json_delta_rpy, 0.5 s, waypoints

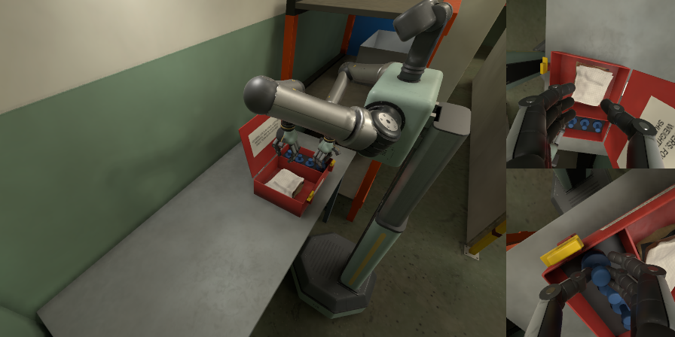R 287 -143 117, -2 8 -100, 43 90 6, 13, tips 0 -4 142, 23 34 146, 0 27 147, -23 34 146. L 395 147 320, 0 0 -100, 99 14 0, 39, tips 0 24 145, 23 -31 147, 0 -33 146, -23 -30 146. Base. Camera 33 907 1016, 42 -59 -69, -82 -57 -1

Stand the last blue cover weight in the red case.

{"right": {"position": {"x": 0.2, "y": 0.4, "z": -6.6}, "rotation": {"roll": 0.1, "pitch": -0.1, "yaw": 0.0}, "grip": 0.00, "thumb": {"thumb_x": 0.0, "thumb_y": 8.3, "thumb_z": -3.9}, "index": {"index_x": 0.0, "index_y": 0.3, "index_z": 0.0}, "middle": {"middle_x": 0.0, "middle_y": -13.8, "middle_z": -3.9}, "ring": {"ring_x": 0.0, "ring_y": -0.3, "ring_z": 0.0}}, "left": {"position": {"x": -0.1, "y": 0.1, "z": 0.0}, "thumb": {"thumb_x": 0.0, "thumb_y": -0.6, "thumb_z": 0.0}, "index": {"index_x": 0.0, "index_y": 0.6, "index_z": -0.2}, "middle": {"middle_x": 0.0, "middle_y": 0.1, "middle_z": 0.1}, "ring": {"ring_x": 0.0, "ring_y": -0.7, "ring_z": -0.1}}, "base": {"forward": 0.0, "left": 0.2, "turn_left": 0.0}}
